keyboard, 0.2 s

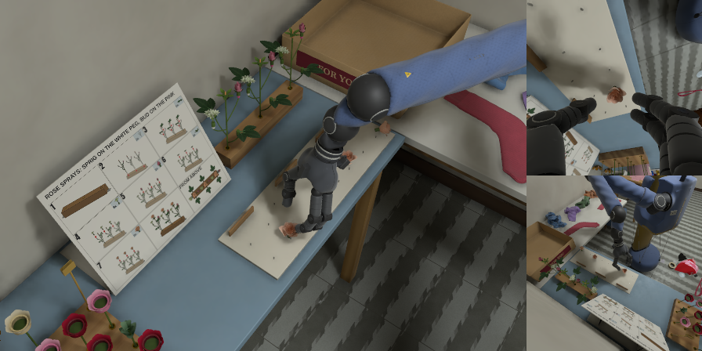R 76 1088 750, -31 93 -20, 48 -3 -88, 58, tips 0 -41 177, 15 39 178, -15 39 178. Base. Camera 1183, 0 78 62, 100 0 0

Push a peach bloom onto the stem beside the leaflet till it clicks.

> a4 f9 s5 e1
